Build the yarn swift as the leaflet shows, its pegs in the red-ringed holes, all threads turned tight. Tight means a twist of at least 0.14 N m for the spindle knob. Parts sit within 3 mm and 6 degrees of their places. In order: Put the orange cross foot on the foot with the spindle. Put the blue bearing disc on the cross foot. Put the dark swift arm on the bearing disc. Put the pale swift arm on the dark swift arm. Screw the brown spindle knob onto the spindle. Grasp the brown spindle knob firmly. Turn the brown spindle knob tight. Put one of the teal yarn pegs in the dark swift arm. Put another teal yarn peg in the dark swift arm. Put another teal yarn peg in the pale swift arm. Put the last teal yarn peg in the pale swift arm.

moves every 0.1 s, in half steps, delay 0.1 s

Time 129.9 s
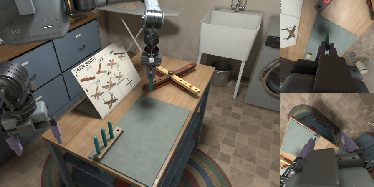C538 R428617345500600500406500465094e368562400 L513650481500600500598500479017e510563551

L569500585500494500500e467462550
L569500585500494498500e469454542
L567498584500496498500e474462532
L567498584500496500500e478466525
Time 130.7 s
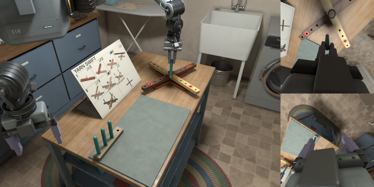C538 R428617345500600500406500465094e368562400 L544650519500600500599500487017e498549567

L567500586502496500500e504500496
L567500584502496498500
L567502584500494498500
L567504584500494500500
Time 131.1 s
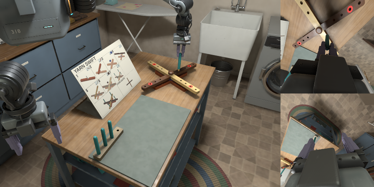C538 R428617345500600500406500465094e368562400 L559650538500600500600500490017e499548567

L567506584
L565512580502498498500
L557516574502496498500
L541520553
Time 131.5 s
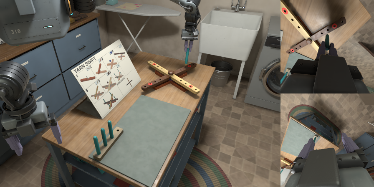C538 R428617345500600500406500465094e368562400 L574651556499600500600500493017e505551558

L526520530
L511514513
L504504504
hold
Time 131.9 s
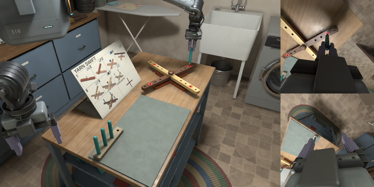C538 R428617345500600500406500465094e368562400 L580655564500600500600500494017e510557551

hold
hold
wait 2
L498508500
L496516500
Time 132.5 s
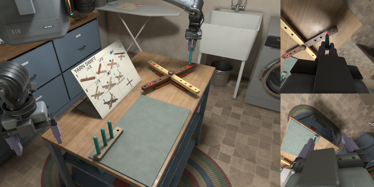C538 R428617345500600500406500465094e368562400 L580655564500600500600500495017e510557551

L498514498
L500508500
L502504500
L500504500
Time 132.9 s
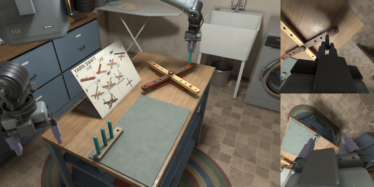C538 R428617345500600500406500465094e368562400 L580658564500600500600500495017e510557551

L500506500
L500506500
hold
hold
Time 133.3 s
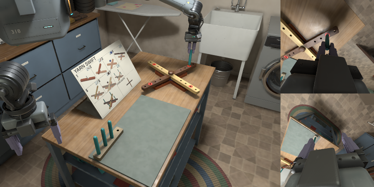C538 R428617345500600500406500465094e368562400 L580659564500600500600500495017e510558550

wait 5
L500502502
L500506502
L500508500
L500508500
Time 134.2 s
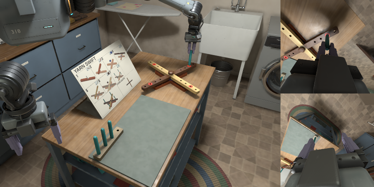C538 R428617345500600500406500465094e368562400 L580660564500600500600500495017e510558550

L500508498
L502508498500502500519
L502506498
hold
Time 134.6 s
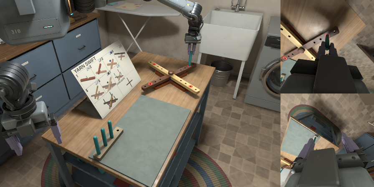C538 R428617345500600500406500465094e368562400 L580662564500600500600500494017e510559549

hold
hold
hold
hold
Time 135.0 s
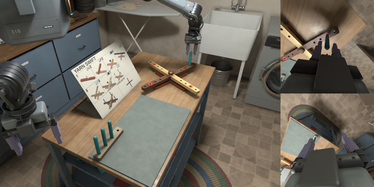C538 R428617345500600500406500465094e368562400 L580662564500600500600500494036e511559549

hold
hold
L499500480
L495500456
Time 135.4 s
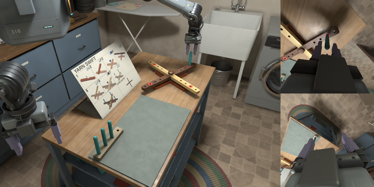C538 R428617345500600500406500465094e368562400 L580662563500600500600500494036e511559549

L482500433
L467498420
L451498413
L441496414
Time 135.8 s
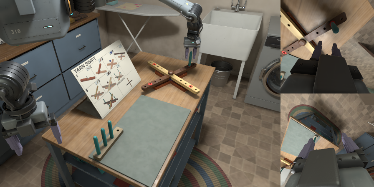C538 R428617345500600500406500465094e368562400 L574661547500600500600500494036e509556552

L437496418e480490531
L435496418e482496527
L435496418
L435496418
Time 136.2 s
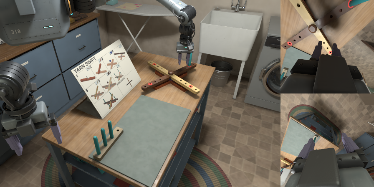C538 R428617345500600500406500465094e368562400 L560660529500600500600500494036e504553559

L433498422
L431498421
L431496419e504510496
L433496420
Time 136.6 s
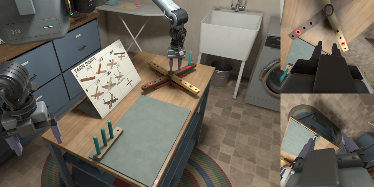C538 R428617345500600500406500465094e368562400 L545660512500600500600500494036e504552560

L433496420
L433496422
L433496420
L433496420
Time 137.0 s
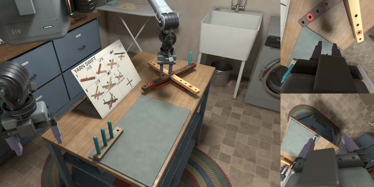C538 R428617345500600500406500465094e368562400 L530658494500600500600500494036e507555556

L433496422
L433496422
L433496420
L433498420
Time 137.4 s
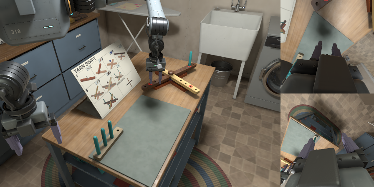C538 R428617345500600500406500465094e368562400 L515657476500600500600500494036e512559545

L433496422
L431496421
L433496420e516522409
L433496420e510518404
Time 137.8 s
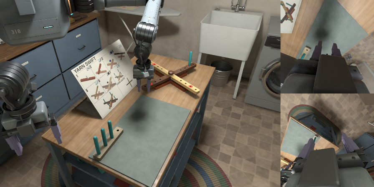C538 R428617345500600500406500465094e368562400 L499657459500600500600500494036e517565528

L433496420e504516400
L433498422e499506396
L433496420e491490391
L433496420e485478391
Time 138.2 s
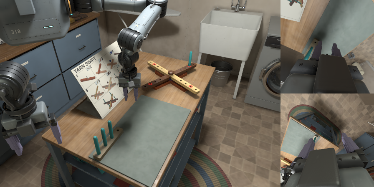C538 R428617345500600500406500465094e368562400 L484656441500600500600500494036e518568505

L433500420e475466388
L433504424e467464388
L439506426e460478399
L444510434
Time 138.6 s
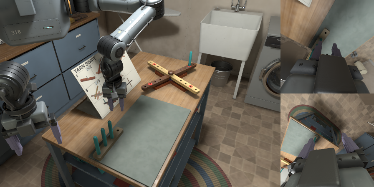C538 R428617345500600500406500465094e368562400 L469656424500600500600500494036e512561480

L459516451
L476522472
L491514489
L498504498498500500500
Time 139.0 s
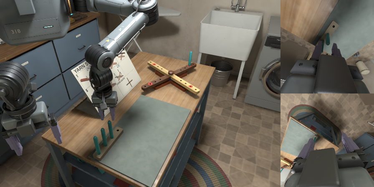C538 R428617345500600500406500465094e368562400 L461660415500600501600500494036e505563467

hold
hold
hold
L504508498
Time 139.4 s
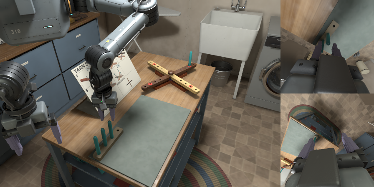C538 R428617345500600500406500465094e368562400 L461660415500600500600500494036e505563466

L508518497
L506528498
L502532500
L500526500
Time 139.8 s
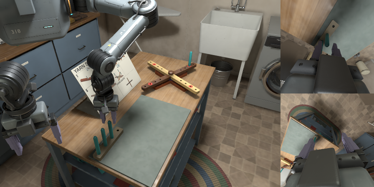C538 R428617345500600500406500465094e368562400 L463665415500600500600500494036e505565466

L500518500
L500510500
hold
hold
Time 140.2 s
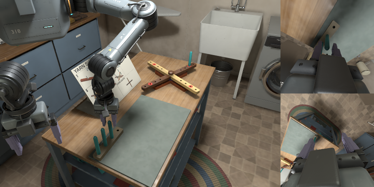C538 R428617345500600500406500465094e368562400 L463668414500600500600500494036e504567466

L500500500500500500464
hold
hold
hold
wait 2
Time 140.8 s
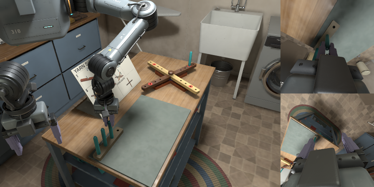C538 R428617345500600500406500465094e368562400 L463668414500600500600500494016e504567466

hold
hold
L500478500500500500509
L502456504
L513438521
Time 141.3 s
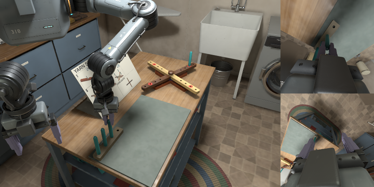C538 R428617345500600500406500465094e368562400 L463665415500600500600500494016e505566466

L521434543e527450544
L532446566e534446564
L539462583502500500509e539466585
L542478593502500500509e536486596
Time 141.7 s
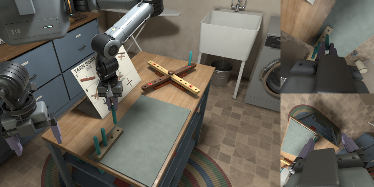C538 R428617345500600500406500465094e368562400 L468652426500600499600500494016e510557476

L544486593
L544492593500500500509
L544496593
L544500593
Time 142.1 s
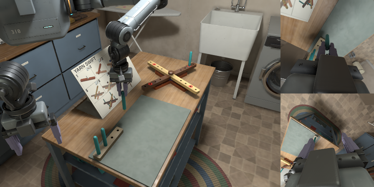C538 R428617345500600500406500465094e368562400 L478649446500600499600500494017e518556499

L544500593
L544500595
L544500593
L544502593
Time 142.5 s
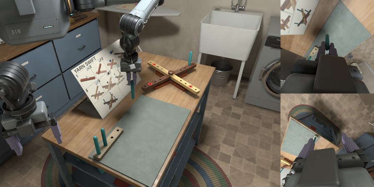C538 R428617345500600500406500465094e368562400 L488649467500600499600500494017e518560527

L544502593
L542502593e447496611
L544502593e444472599
L546504593e441458584
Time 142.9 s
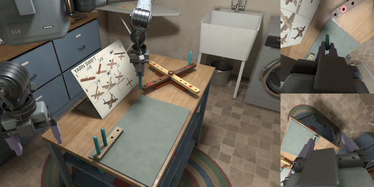C538 R428617345500600500406500465094e368562400 L498650488500600500600500494017e508563555

L544506591e441444572
L543510587e446446557
L539514579
L527520556
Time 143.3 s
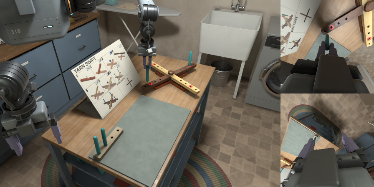C538 R428617345500600500406500465094e368562400 L508651507500600500600500494017e495552571

L514520531
L505514512
hold
L500500500
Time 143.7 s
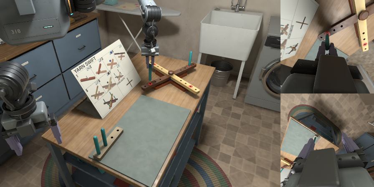C538 R428617345500600500406500465094e368562400 L511655514500600500600500494017e491550575

hold
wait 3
L500508498
L502516498
L502514498
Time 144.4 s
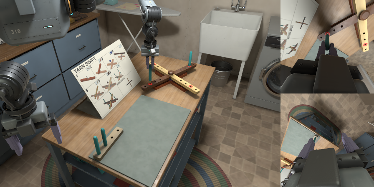C538 R428617345500600500406500465094e368562400 L511656513500600500600500494017e491550575

L500508500
L500506502
L500504500
L500504498
